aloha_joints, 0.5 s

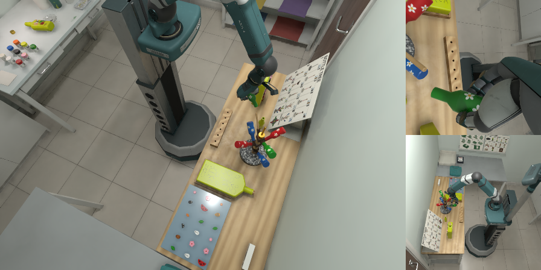R joints 13 40 105 52 125, 498 -78 326, 21 46 -86, -74 -50 -44, 27, tips 15 24 125, 21 67 126, 4 65 125. Torso joints 858. Base. Camera 578 -659 1163, -21 34 -91, 91 42 -6
[0.218, 0.695, 1.831, 0.906, 2.186, 0.28, 0.015, 0.024, 0.125, 0.021, 0.067, 0.126, 0.004, 0.065, 0.125, 0.858, 0.000, 0.000, 0.000]

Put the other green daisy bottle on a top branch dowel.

[0.228, 0.829, 1.541, 1.282, 2.378, 0.12, 0.016, 0.036, 0.122, 0.020, 0.058, 0.124, 0.004, 0.063, 0.124, 0.858, 0.000, 0.000, 0.000]
